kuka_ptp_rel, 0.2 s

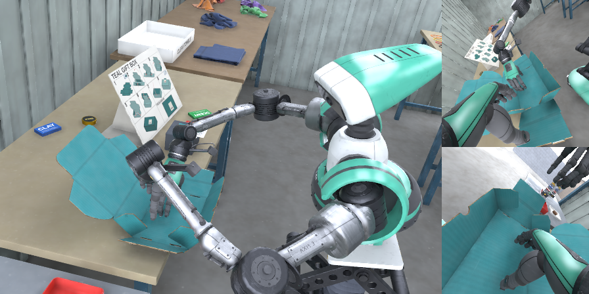R joints 87 35 -88 85 104 -53 -41, 539 -22 832, 0 1 -100, 13 99 1, 86, tips 15 -2 126, 21 97 126, 5 102 125, -13 100 122, -28 99 105. L joints 76 48 -45 89 101 -91 -45, 530 191 992, -1 0 -100, -13 99 0, 79, tips 15 0 124, 21 -94 125, 4 -94 125, -12 -94 122, -28 -94 108. Torso joints 205. Base. Camera 306 1053 1683, 8 -86 -50, -98 -17 12

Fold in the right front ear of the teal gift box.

R: PTP_REL {A1 2.81, A2 3.26, A3 1.78, A4 3.79, A5 0.91, A6 -3.03, A7 2.39}
R: GRIP(92.6)
R: SET_middle({middle_x -1.0, middle_y -4.3, middle_z -0.2})
L: PTP_REL {A1 0.96, A2 -3.50, A3 -2.04, A4 0.86, A5 -1.99, A6 2.00, A7 3.55}
L: GRIP(79.0)
